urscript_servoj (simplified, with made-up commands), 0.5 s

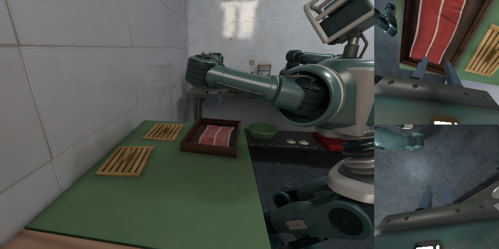R joints 112 67 -95 128 -74 97 -41, 338 -257 148, 0 0 -100, 98 22 0, 22. L joints 108 43 -98 100 103 -93 9, 463 186 143, 0 0 -100, 73 68 0, 42. Torso joints 288. Base. Camera -210 836 398, 76 -55 -35, -59 -80 -2
right: servoj([1.9584, 1.1738, -1.6555, 2.2331, -1.2862, 1.6985, -0.7199])
right: rq_move(205)
left: servoj([1.8792, 0.7467, -1.7018, 1.7390, 1.8064, -1.6146, 0.1638])
left: rq_move(157)
set_torso([0.288])
set_base([0.000, 0.000, 0.0000])

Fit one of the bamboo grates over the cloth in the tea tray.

right: servoj([1.9582, 1.1730, -1.6559, 2.2322, -1.2863, 1.6992, -0.7202])
left: servoj([1.8791, 0.7478, -1.7016, 1.7401, 1.8057, -1.6136, 0.1643])
set_base([0.003, -0.005, -0.0448])
